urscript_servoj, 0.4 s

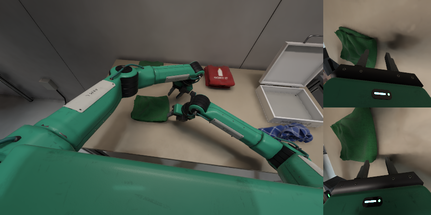R joints 38 30 -62 113 -131 72 64, 495 -7 866, 18 47 -86, 10 -88 -46, 48. L joints 74 -5 -96 49 -109 102 60, 650 6 865, -11 46 -88, 4 -88 -47, 50. Torso joints 695. Base. Head 8 55. Camera 127 8 1475, 56 8 -82, 14 -99 0
servoj([0.6659, 0.5209, -1.0856, 1.9718, -2.2888, 1.2522, 1.1146]) # right
rq_move(143) # right
servoj([1.2909, -0.0849, -1.6784, 0.8539, -1.9055, 1.7882, 1.0478]) # left
rq_move(140) # left
set_torso([0.695])
set_base([0.000, 0.000, 0.0000])
set_head([0.1386, 0.9601])

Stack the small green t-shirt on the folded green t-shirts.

servoj([0.6572, 0.4516, -1.1187, 1.9072, -2.3567, 1.2691, 1.1595]) # right
servoj([1.2658, -0.0200, -1.6851, 0.9180, -1.9225, 1.7442, 1.0944]) # left
set_base([0.000, 0.000, -0.0002])
